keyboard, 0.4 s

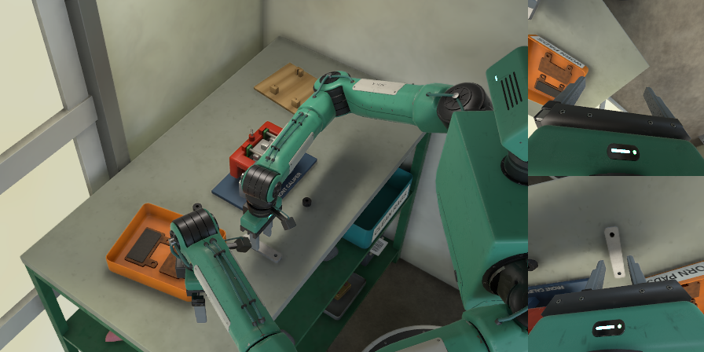R -7 1368 1016, -1 100 0, -58 0 -81, 42. L -128 1213 761, 0 100 0, 3 0 -100, 110. Base. Camera 1415, 0 74 67, 100 0 0

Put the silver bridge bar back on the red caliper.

R> a1 f26 e1
